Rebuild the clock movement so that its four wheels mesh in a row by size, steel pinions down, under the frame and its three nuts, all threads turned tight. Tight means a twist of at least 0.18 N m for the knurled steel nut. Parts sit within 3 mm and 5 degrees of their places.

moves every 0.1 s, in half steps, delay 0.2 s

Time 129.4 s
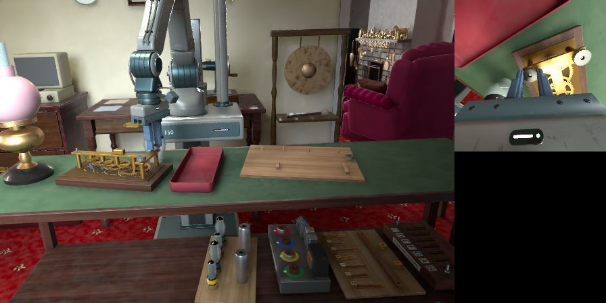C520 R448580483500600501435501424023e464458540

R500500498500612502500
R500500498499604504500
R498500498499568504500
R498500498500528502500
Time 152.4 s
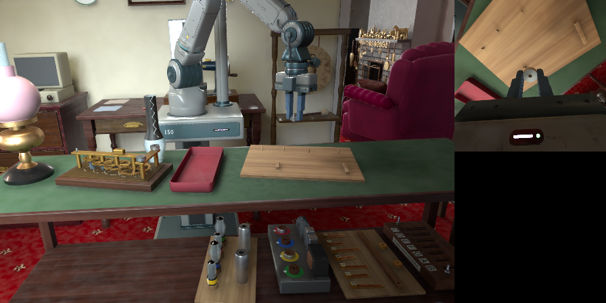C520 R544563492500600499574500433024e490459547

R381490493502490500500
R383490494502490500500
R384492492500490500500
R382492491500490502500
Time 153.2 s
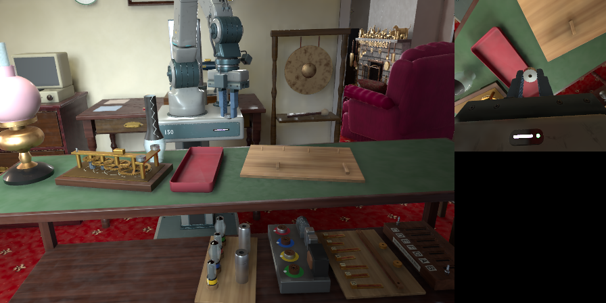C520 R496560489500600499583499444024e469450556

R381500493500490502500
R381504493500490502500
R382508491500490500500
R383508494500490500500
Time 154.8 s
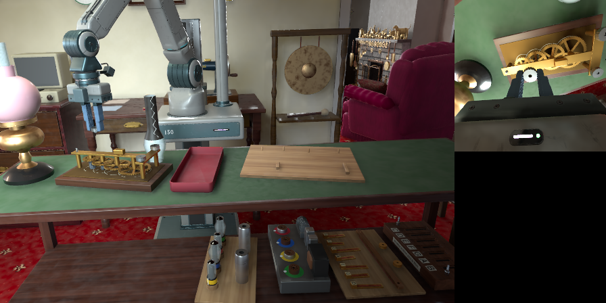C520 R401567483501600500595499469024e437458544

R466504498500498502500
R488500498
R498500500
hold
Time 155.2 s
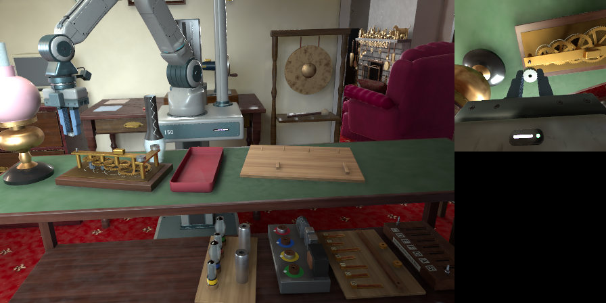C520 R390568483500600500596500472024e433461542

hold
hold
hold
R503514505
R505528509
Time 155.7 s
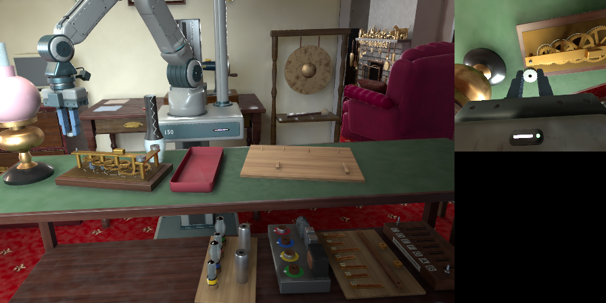C520 R390568483500600500596500472024e433461542

R505534509
R503528507
R504522503
R502518500
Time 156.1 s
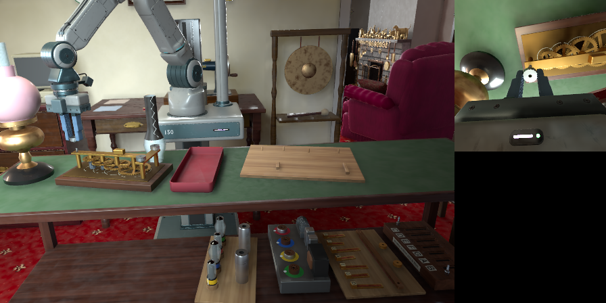C520 R390574484500600500596500472024e432462540

R500514498
R499512496
R499510496
R499510496
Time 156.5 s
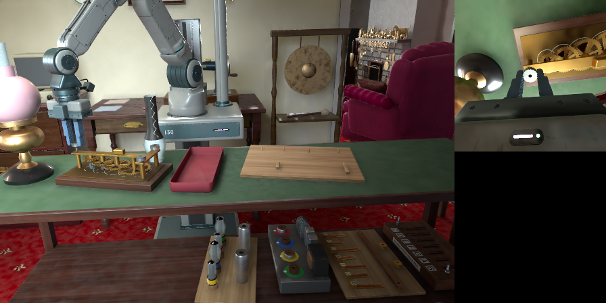C520 R390577484500600500596500472024e431463539

R498514498
R500516500
R500512500
hold
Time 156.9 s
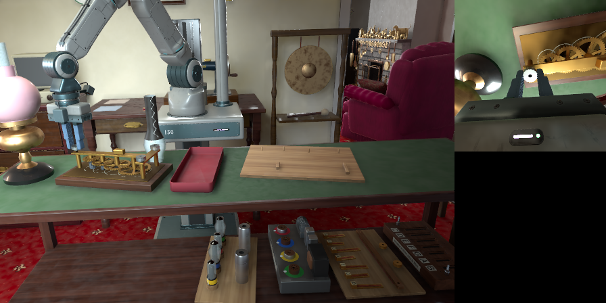C520 R390580484500600500596500472023e430465538

hold
R500506500500542500500
R500506500500586500500
R500506502500608500500
R500506502500610500500
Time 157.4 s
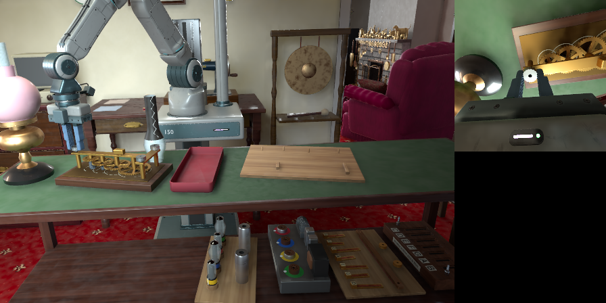C520 R390580484500600500589500455023e432465536

R500506502500612500500
R500506502500612500500
R500506502500612500500
R500506502500612500500
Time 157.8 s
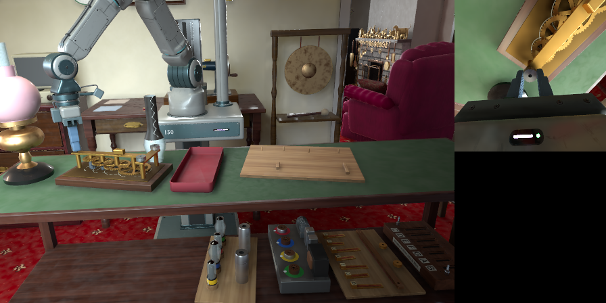C520 R390580484500600500533500406023e438466532

R500506502500612502500
R502506502500612502500
R502506502500612502500
R502506502500612500500
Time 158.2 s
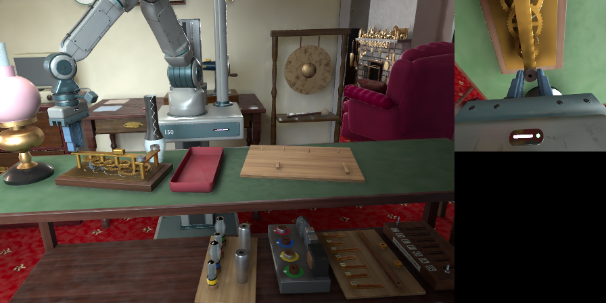C520 R390580484500600500458500409023e444468528

R502506502500612500500
R502504502500612500500
R502504502500612500500
R502504502500612502500
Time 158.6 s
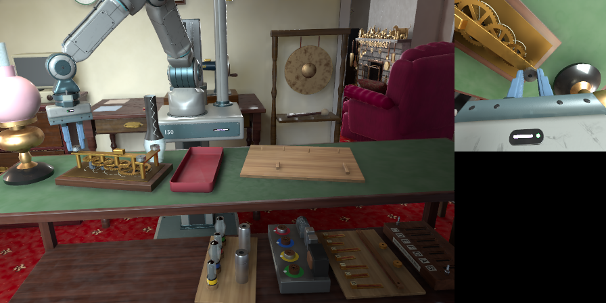C520 R390580484500600499406500465023e450471524

R502504502500612500500
R502504502500604500500
R502504502502568500500
R502504502502530500500
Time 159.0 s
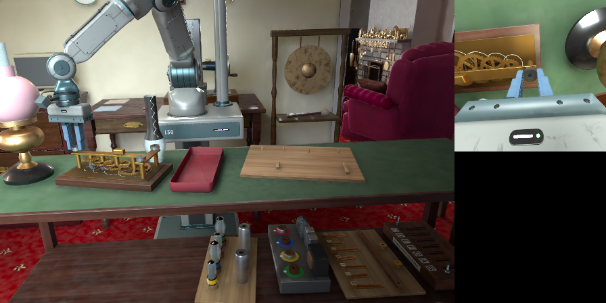C520 R390580484500600499408501540023e456475519

hold
hold
R500504502502498500511
R500502500502488500500
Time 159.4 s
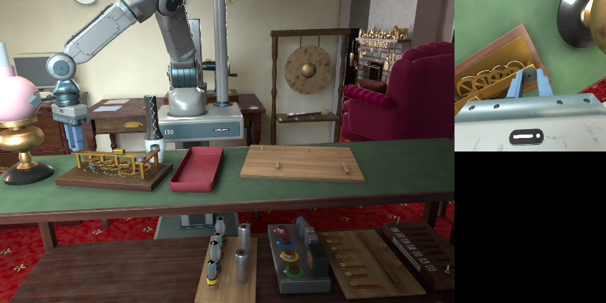C520 R390580484500600499419500558023e458476518

R500500500500454500500
R500496500500418500500
R498498502500396500500
R500498498500390498500
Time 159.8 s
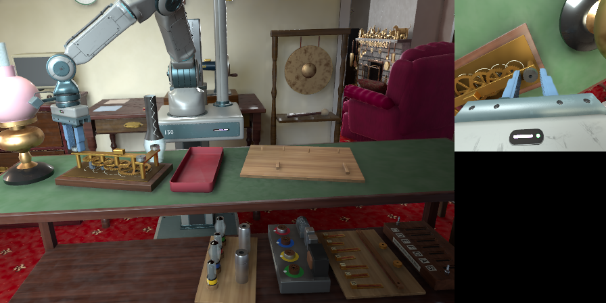C520 R391580484500600499408500540034e455474520

R500498498500390498500
R500498500500392500500
R500500500500392500500
R500500502500392500500
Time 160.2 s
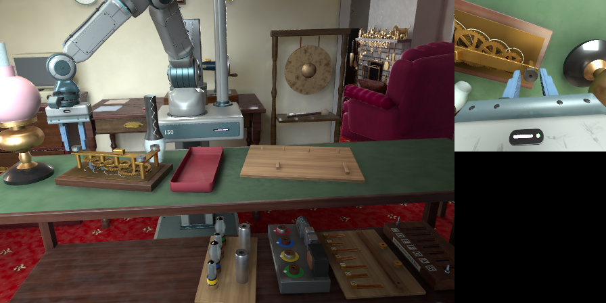C520 R390580484500600499406500466034e449470525

R500500500500390500500
R500500500500390500500
R500500500500392500500
R500500500500392500500
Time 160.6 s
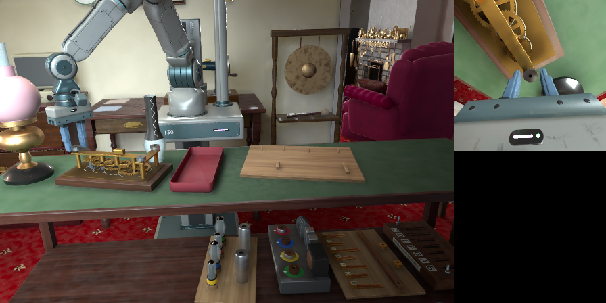C520 R390580484500600499456499410034e443467529

R500500500502392498500
R500500500502390498500
R500500500500392500500
R500500500498392500500
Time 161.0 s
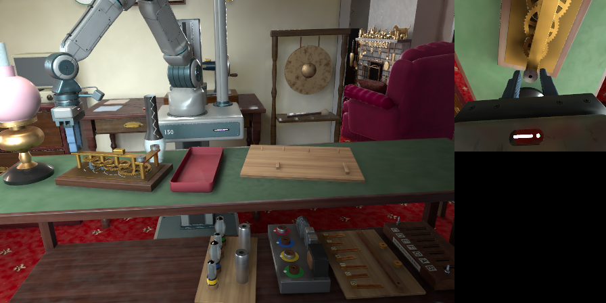C520 R390580484500600500530500405034e437466533

R502498500500392500500
R500500500500390500500
R500500500500390500500
R500500500500398500500
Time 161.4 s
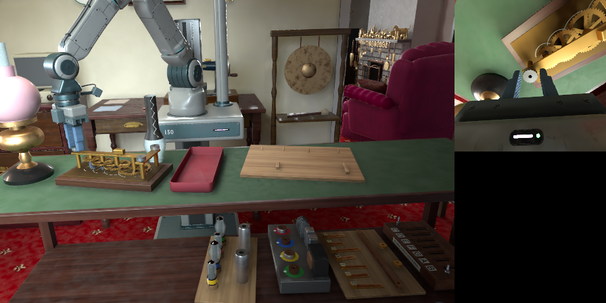C520 R390580484500600499588500452034e431464537

R500500500500426500500
R500500500500458500466
R500500500500484500500
R500500500500502500500
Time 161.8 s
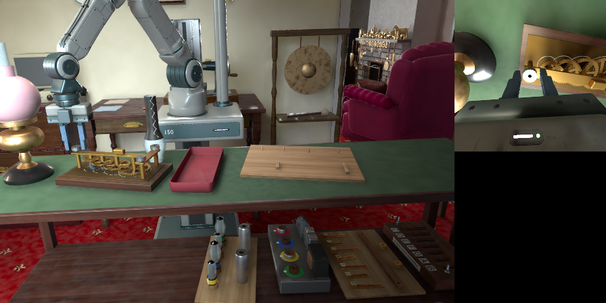C520 R390580484500600499599500512032e427464540

R500500500500542500500
R500500500500584500500
R500500500500608500500
R500500500500612500500
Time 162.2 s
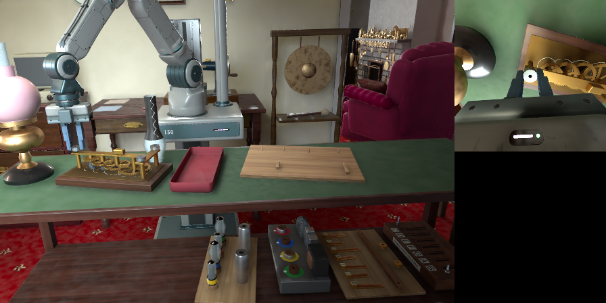C520 R390580484500600499600500497023e429464539

R500500500500612500500
R500500500500612500500
R500500500500612500500
R500500500500612500500
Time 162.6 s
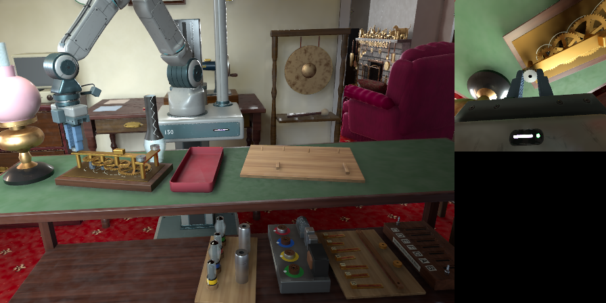C520 R390580484500600499569500427023e435465535

R500500500500610500500
R500500500500610500500
R500500500500612500500
R500500500500612500500
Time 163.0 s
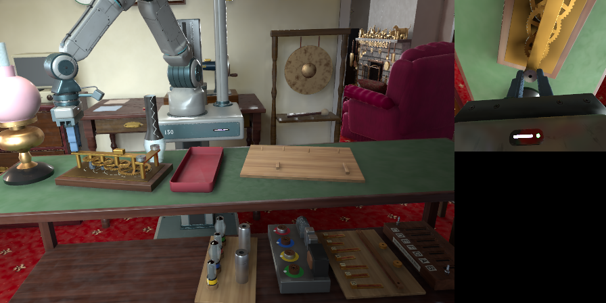C520 R390580484500600500498500400023e441467530

R500500502500612502500
R500500502500612502500
R500500502500612502500
R500498502500612502500
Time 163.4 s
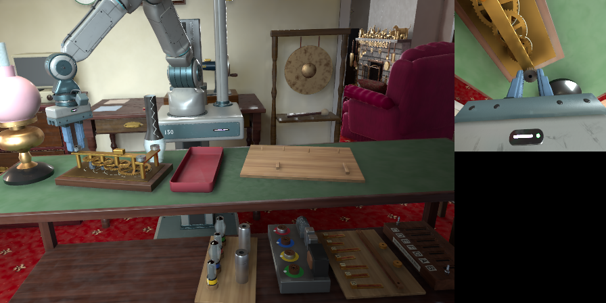C520 R390580484500600499428500431023e447469526

R500498502500612500500
R500498502500612500500
R500498502502612500500
R500498502502604500500
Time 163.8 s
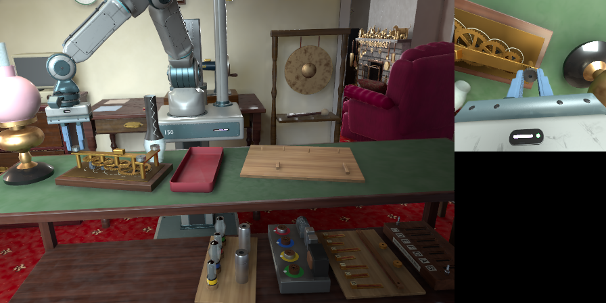C520 R390580484500600499400500503023e453473521

R500498500502568502500
R500498500500528502500
hold
hold
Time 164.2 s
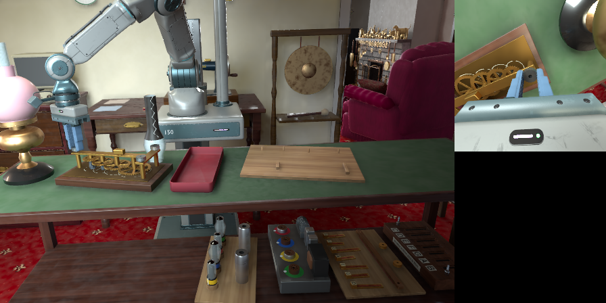C520 R390580484500600499419501558023e457476518

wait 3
R502496502
hold
hold
R502496502500498500511
R502496502502488500500
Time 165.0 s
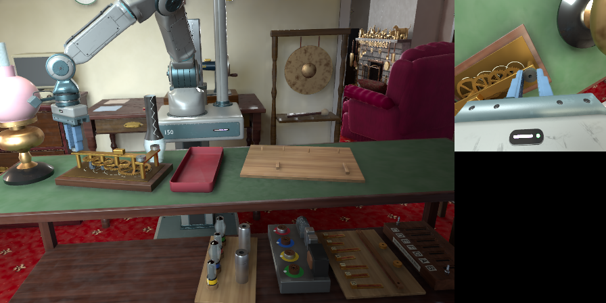C520 R390580484500600499419500558023e457476518

R502498500502454500500
R500500498500416500500
R498500500500396498500
R500498502500392498500
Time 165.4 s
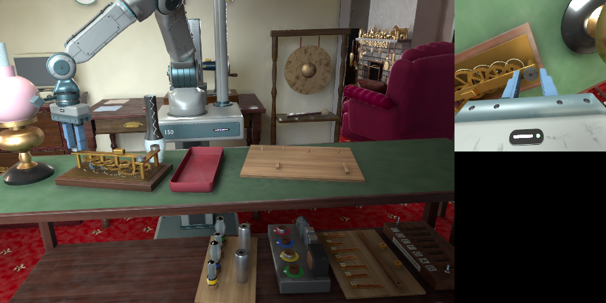C520 R391580484500600500405500532034e455474520

R500500500500392500500
R500500500500390500500
R500500500500390500500
R500500500500392498500
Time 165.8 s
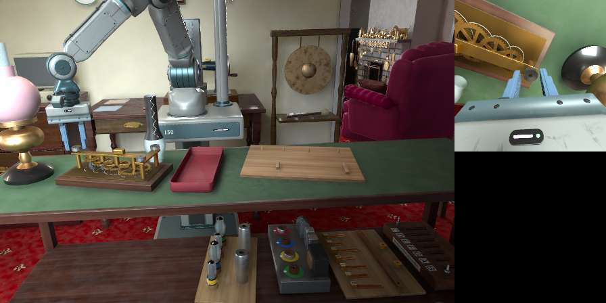C520 R390580484500600500410500457034e449470525

R500500500500392498500
R500500500500392500500
R500500500500390500500
R500500500500390500500
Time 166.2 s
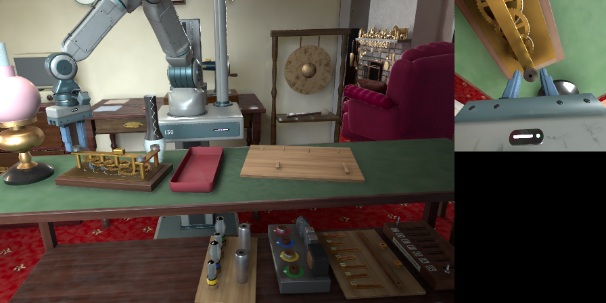C520 R390580484500600500464500407034e443467529

R500500500500392500500
R502498500500392498500
R502498500500392498500
R498500500500392500500
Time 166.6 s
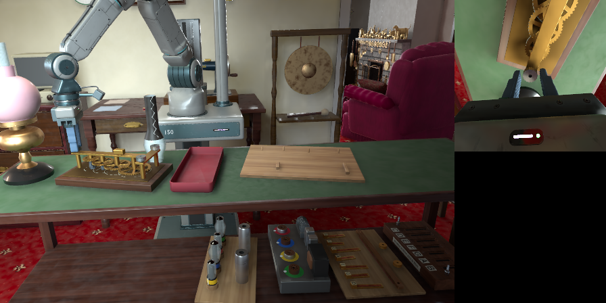C520 R391580484500600499539500408034e437465534

R500500500500390500500
R500500500500390500500
R500500500500392500500
R500500500500398500500
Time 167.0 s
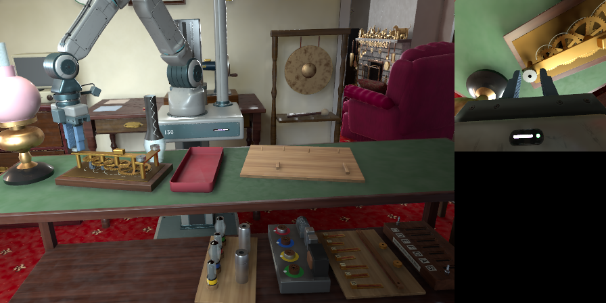C520 R391580484500600499592500461034e431464537

R500500500500426500500
R500500500500458500466
R500500500500484500500
R502500500500502500500
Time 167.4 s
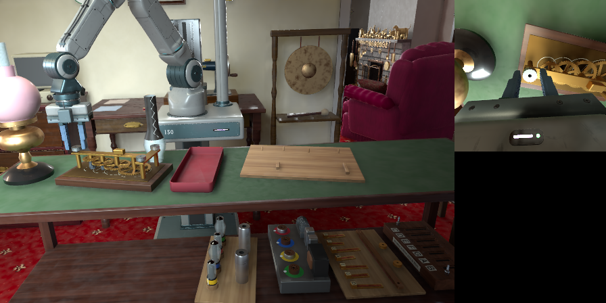C520 R390580484500600499599500514030e427464540

R502500500500542500500
R502500500500582500500
R502500500500608500500
R502500500500612500500
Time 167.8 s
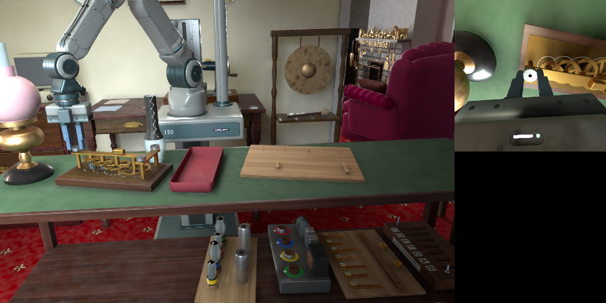C520 R390580484500600499599500488023e429464539

R502500500500612500500
R502500500500612500500
R502500500500614500500
R502500500500612500500
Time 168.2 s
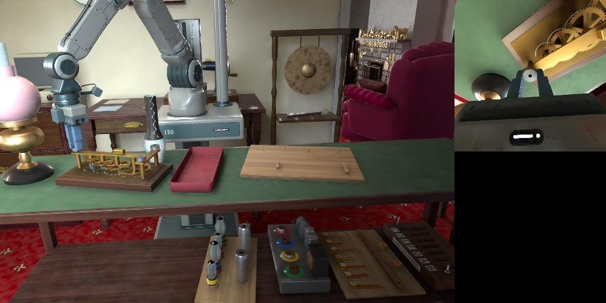C520 R390580484500600499562500422023e435465535

R502500500500612500500
R502500500500612500500
R502500500500612500500
R502500500500612500500
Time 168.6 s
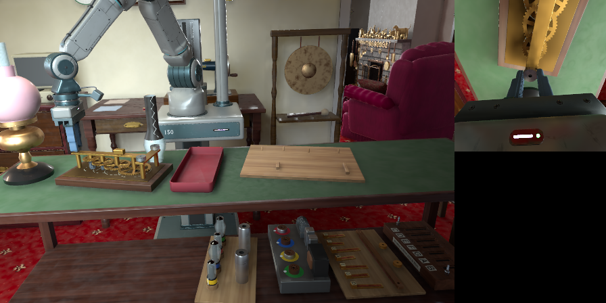C520 R390580484500600500488500401023e441466530

R502500500500612500500
R502500500500612500500
R502500500500612502500
R502500500500612502500
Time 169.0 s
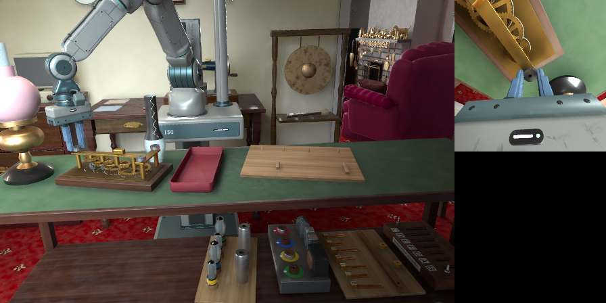C520 R390580484500600500421500438023e447469526

R502500500500612502500
R502498500500612500500
R502498500500612500500
R500498500500604500500
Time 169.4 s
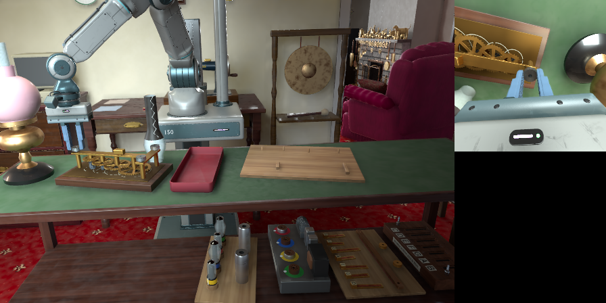C520 R390580484500600499401500512023e453472521

R500498500500568500500
hold
hold
hold
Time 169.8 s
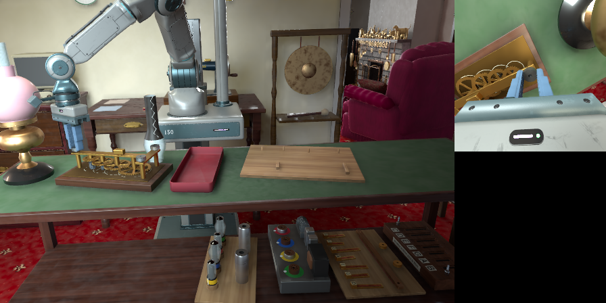C520 R390580484500600499419501558023e457476518

R502498500500498500511
R502498500500490500500
R500500502502454500500
R498502502502418500500
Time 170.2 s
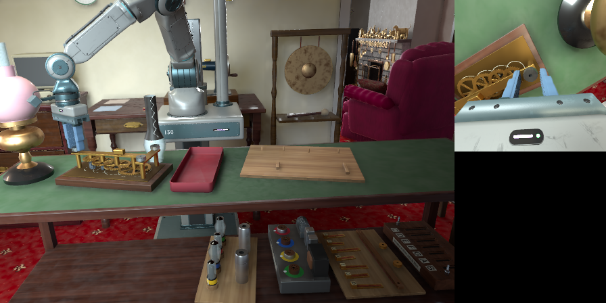C520 R391580484500600499417501556034e457475518

R498500500500396500500
R500498500498392500500
R502498500500392500500
R500500500500392500500
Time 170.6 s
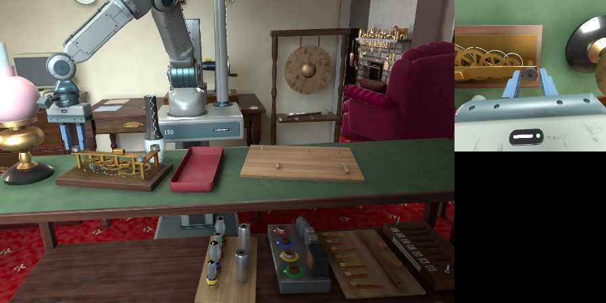C520 R390580484500600499400500494034e452471522

R500500500500392500500
R500500502500392498500
R500500500500392498500
R500500500500392500500
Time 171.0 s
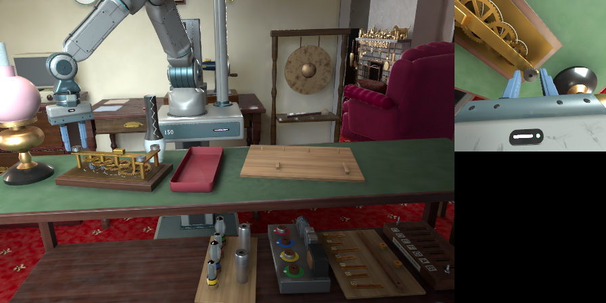C520 R391580484500600499431499427034e446468527

R500500500500392500500
R500500500500392500500
R500500500500392500500
R500498500500392500500
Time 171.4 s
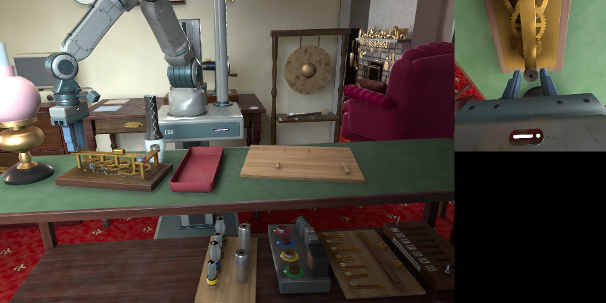C520 R390580484500600499500499400034e440466531

R500498500500392500500
R500500500500398500500
R500500500500426500500
R500500500500458500466
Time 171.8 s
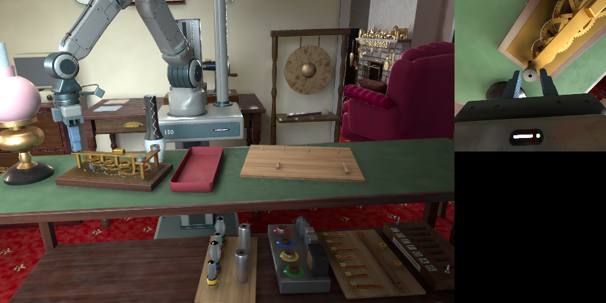C520 R390580484500600499568500427034e434465535

R500500498500484500500
R500500500502502500500
R500500500502542500500
R500500500500584500500
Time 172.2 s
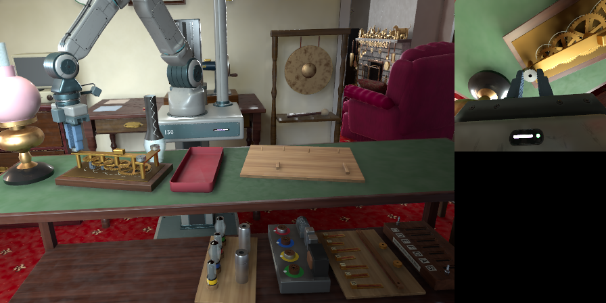C520 R390579484500600499580500440023e433465536

R500500500500608500500
R500500500500612500500
R500500500500612500500
R500500500500612500500
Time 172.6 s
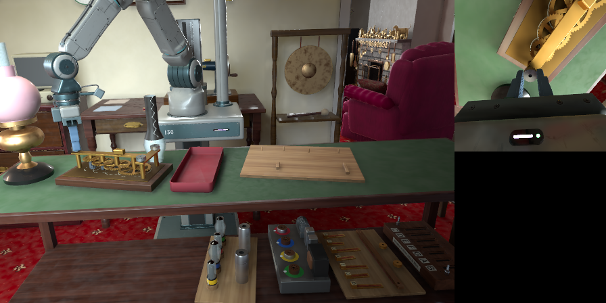C520 R390580484500600500527500404023e438466533

R500500500500612502500
R500500502500610502500
R500500502500610502500
R500500502500612500500
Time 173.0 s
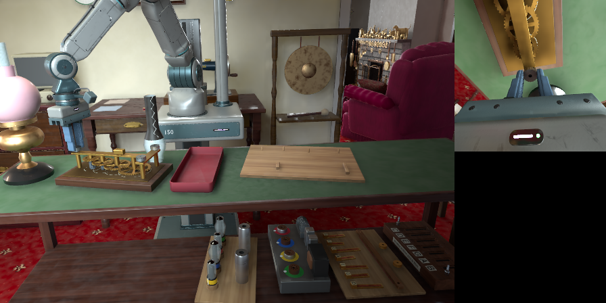C520 R390580484500600500451500413023e444467528

R500500502500612500500
R500500502500612502500
R500500502500612502500
R502500502500612500500
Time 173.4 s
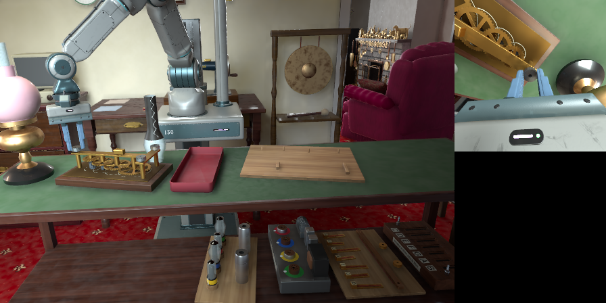C520 R390580484500600499404500473023e450470524

R502500502502612500500
R502500502502604500500
R502500502502568500500
R502500502500528500500
